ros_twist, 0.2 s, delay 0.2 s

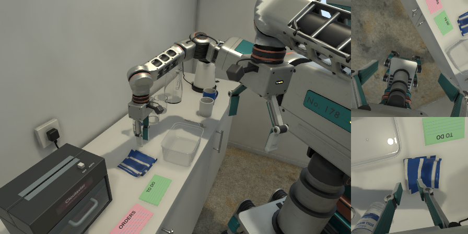R 619 -379 98, 2 3 -100, 65 76 4, 40. L 419 -13 349, 0 0 -100, 0 -100 0, 144. Camera 745 336 656, -30 -80 -53, -94 33 3

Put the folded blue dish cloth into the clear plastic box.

right_twist: {linear: {x: 0.002, y: 0.004, z: 0.002}, angular: {x: 0.00, y: 0.00, z: 0.00}}
right_gripper: {position: 0.040}
left_twist: {linear: {x: 0.000, y: 0.000, z: 0.000}, angular: {x: 0.00, y: 0.00, z: 0.00}}
left_gripper: {position: 0.144}
